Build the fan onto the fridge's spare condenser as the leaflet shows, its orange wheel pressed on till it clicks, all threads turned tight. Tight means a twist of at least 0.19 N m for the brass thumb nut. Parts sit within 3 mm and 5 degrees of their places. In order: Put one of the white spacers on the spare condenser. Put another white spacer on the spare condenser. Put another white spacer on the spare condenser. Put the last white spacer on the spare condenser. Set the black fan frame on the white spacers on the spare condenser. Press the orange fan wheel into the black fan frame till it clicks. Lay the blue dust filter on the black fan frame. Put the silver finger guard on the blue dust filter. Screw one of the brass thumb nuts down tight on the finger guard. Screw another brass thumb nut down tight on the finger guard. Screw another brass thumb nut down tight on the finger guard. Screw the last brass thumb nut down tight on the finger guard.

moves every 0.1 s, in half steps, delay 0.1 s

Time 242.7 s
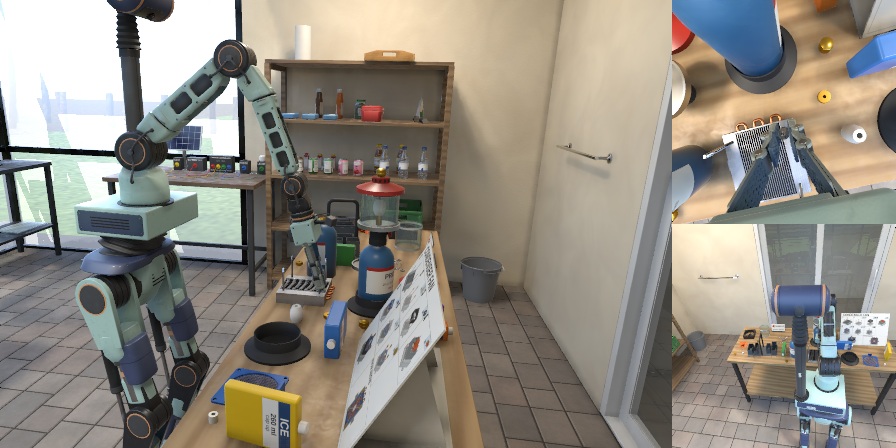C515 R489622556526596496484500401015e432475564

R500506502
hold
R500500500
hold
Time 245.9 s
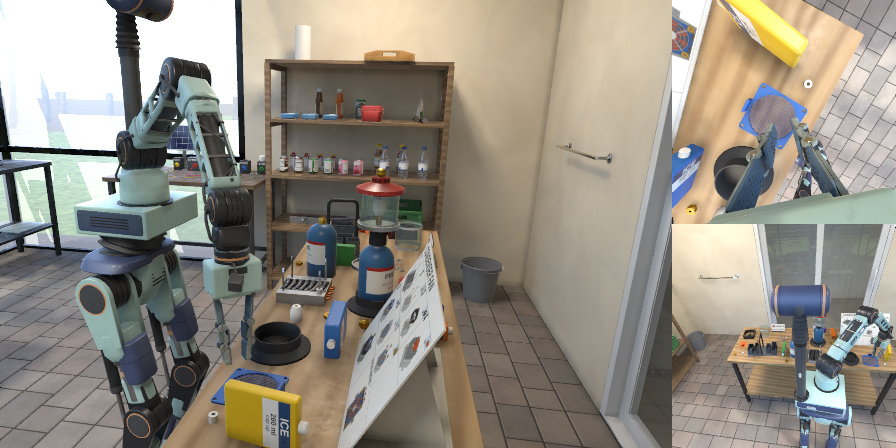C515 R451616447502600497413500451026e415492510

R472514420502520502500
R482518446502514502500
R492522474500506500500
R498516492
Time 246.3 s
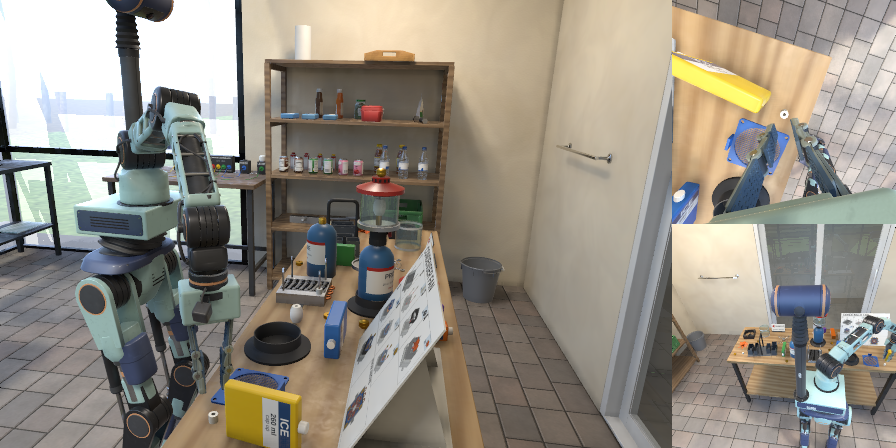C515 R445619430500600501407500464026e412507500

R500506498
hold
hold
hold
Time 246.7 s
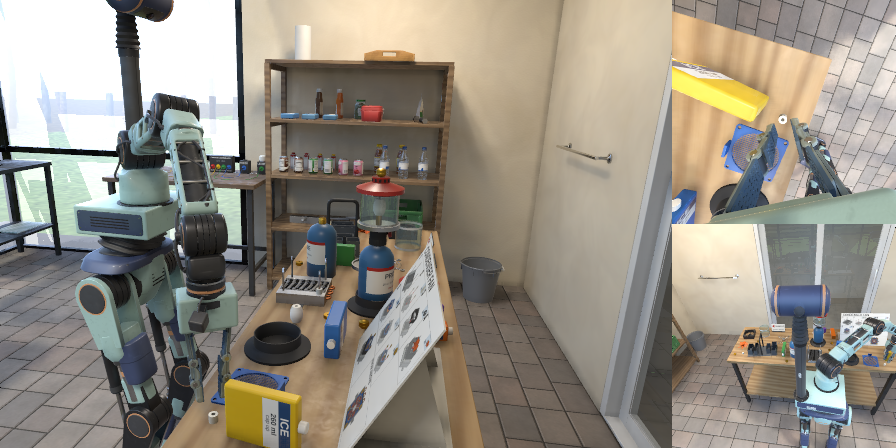C515 R444621429500600500407500464026e412509499

R502514498
R504530498
R504544498
R504546500
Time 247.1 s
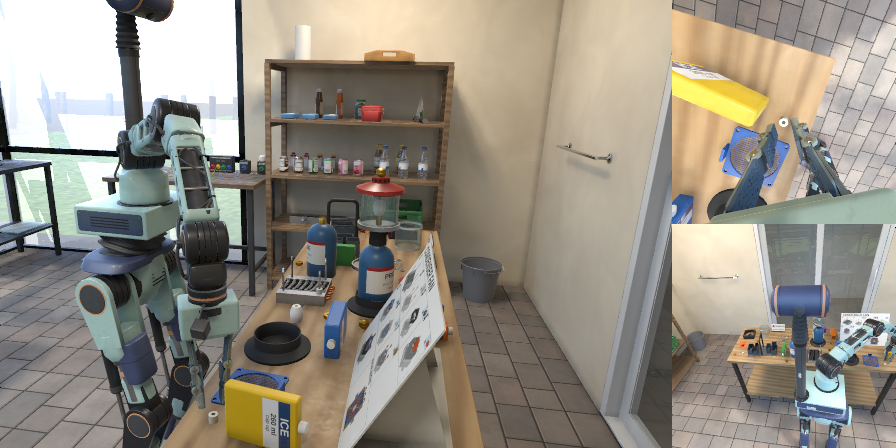C515 R445626429500600500407500464027e412512498

R502536500
R500522500
R500510498
hold
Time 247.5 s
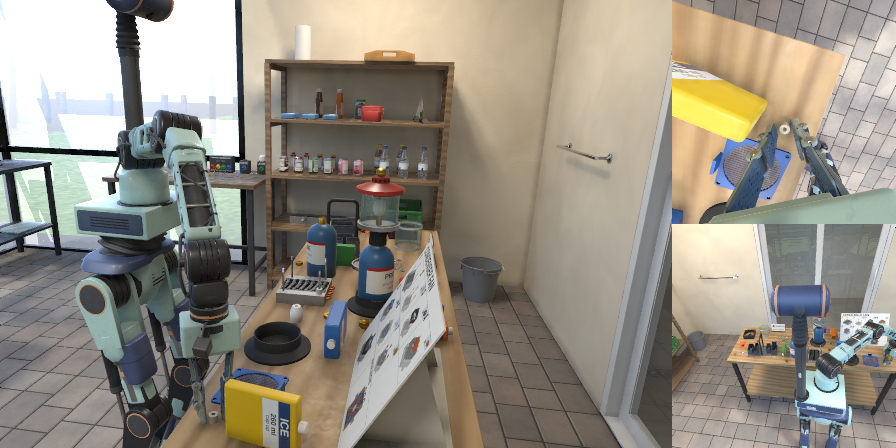C515 R445632429500600500407500464026e413517497

hold
R500500502500500500483
hold
hold
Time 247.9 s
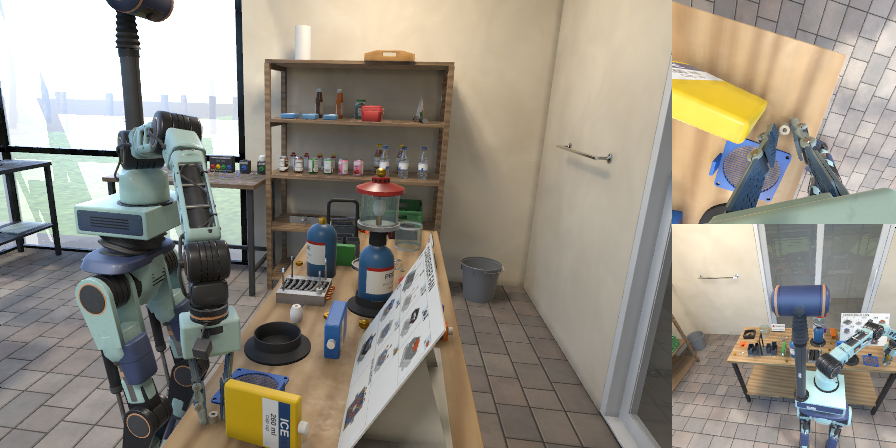C515 R445633429500600500407500464020e413518497

hold
hold
hold
R500500500500500500504
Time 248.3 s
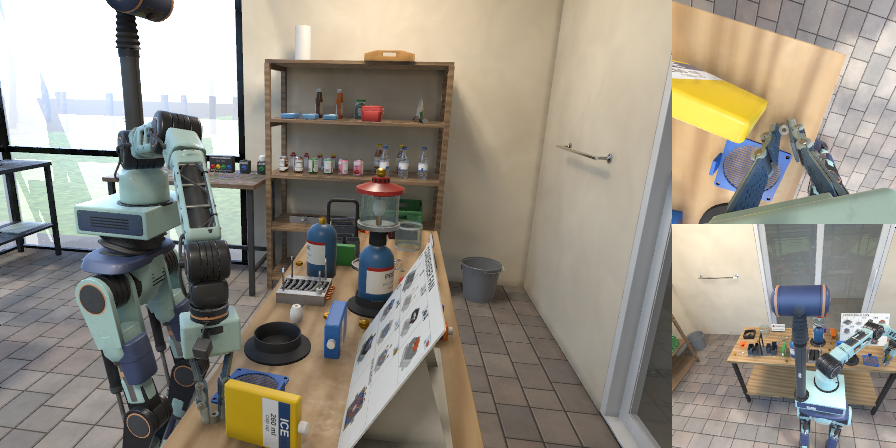C515 R445633429500600500407500464016e413518497

hold
hold
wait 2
R500486500
R500472506
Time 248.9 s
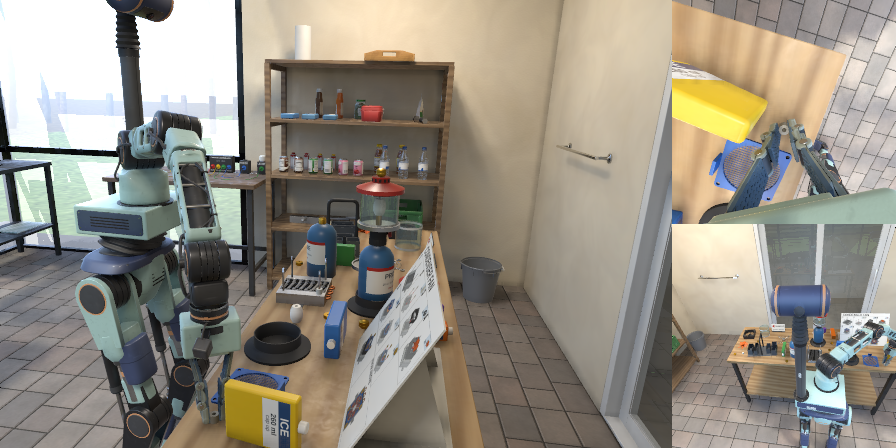C515 R445632429500600500407500464016e413518497

R504460532500498500500
R508460560
R514466582500496502500
R514476596502494502500
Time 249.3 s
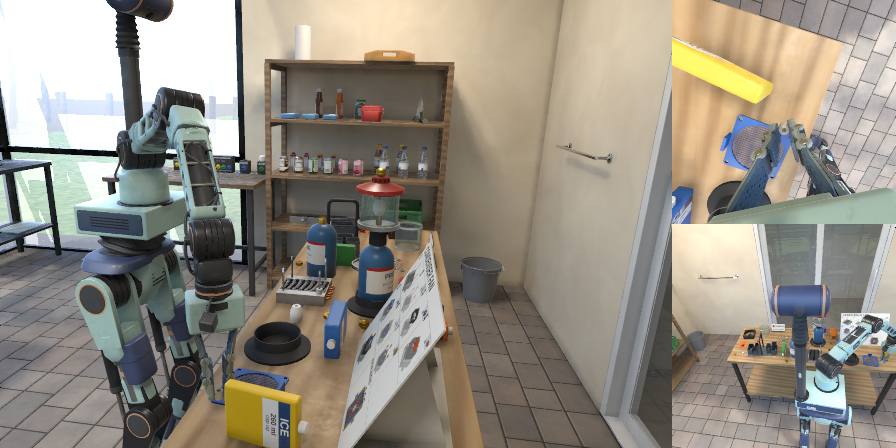C515 R447624438501600499407500463016e414506502

R514482604502494500500
R514482604502494500500
R514482602502494500500
R516480604502494502500
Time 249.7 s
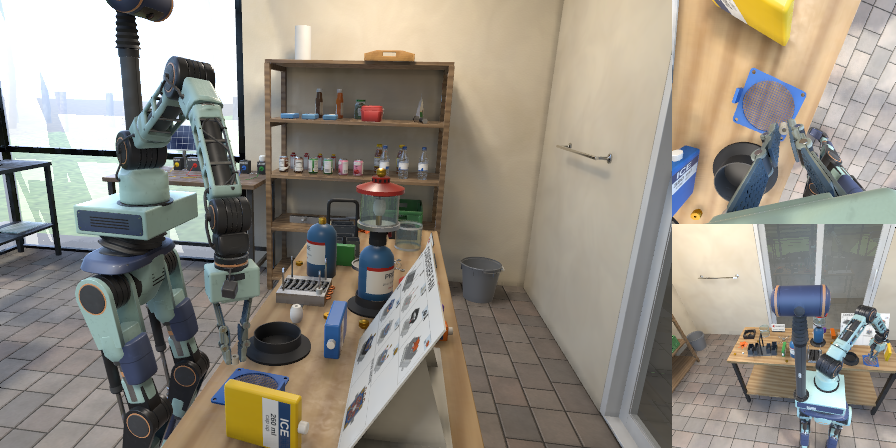C515 R450620460501600499409500459016e417490513

R516480604502494502500
R514482602502494500500
R514482602502494500500
R514482600500494500500
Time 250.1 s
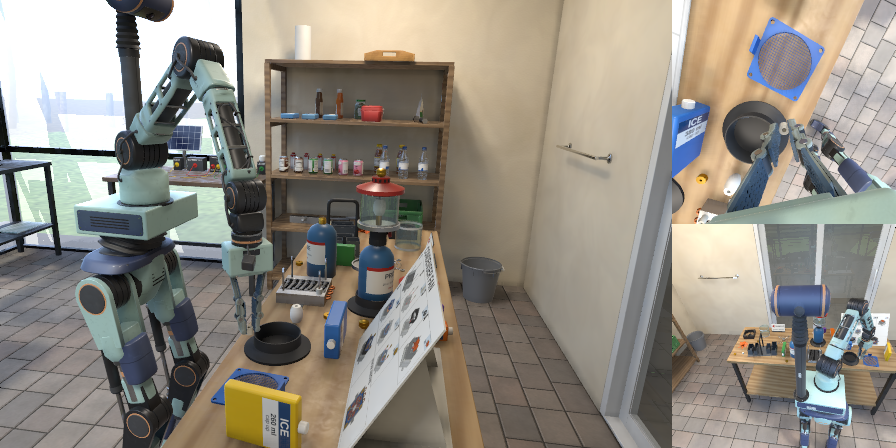C515 R453616483501600499411500455016e418479526

R516482602500494502500
R514480602502494502500
R514480602502494500500
R514482602502496500500
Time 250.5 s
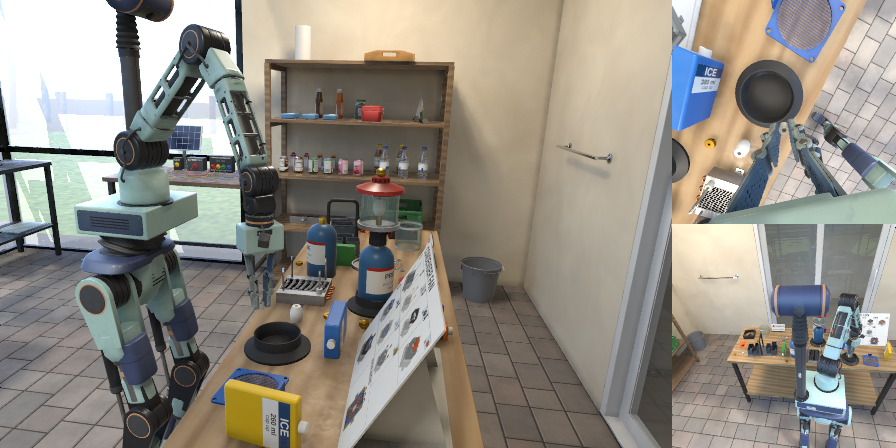C515 R456611505500600499413500451016e419470539

R516482604502496500500
R516482602502494500500
R516480604502494500500
R514480602500494500500
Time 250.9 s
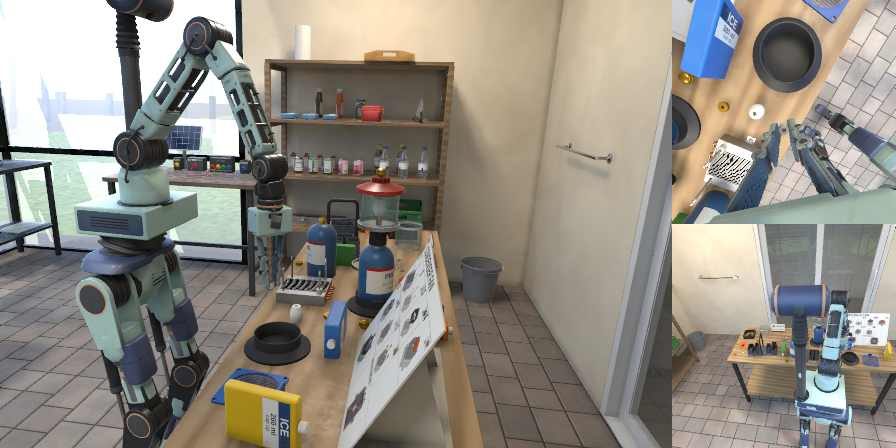C515 R459607528501600500415500447016e418464553

R514482602500494500500
R516482602502494500500
R516482596502494500500
R512488582
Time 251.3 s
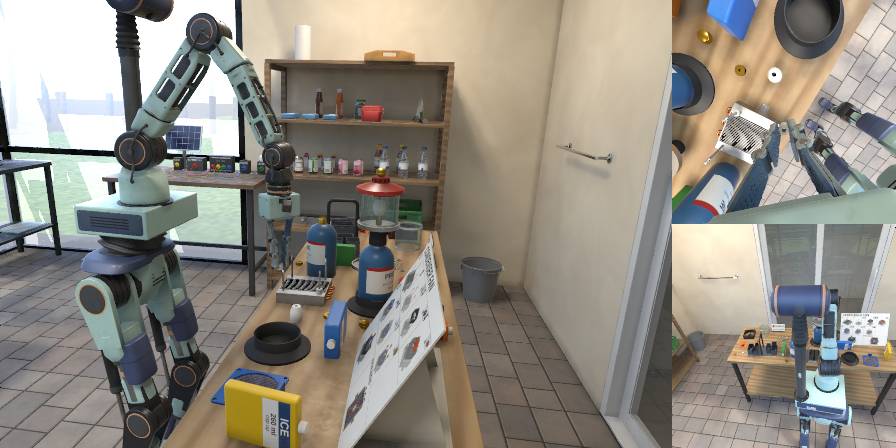C515 R462603550501600499418500443016e416460566

R506502556502496500500
R504514528
R502516508
R502508500500500500500
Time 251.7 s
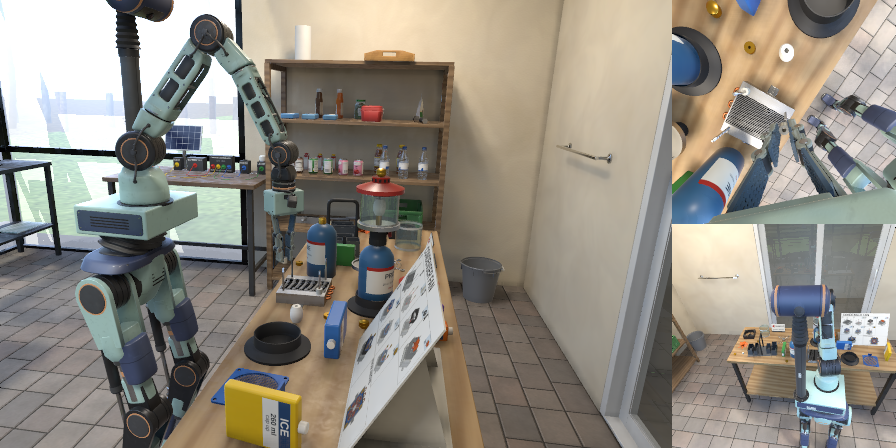C515 R464604561500600500419500442016e416460572

hold
R500500500
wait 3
R500502498
R498504498
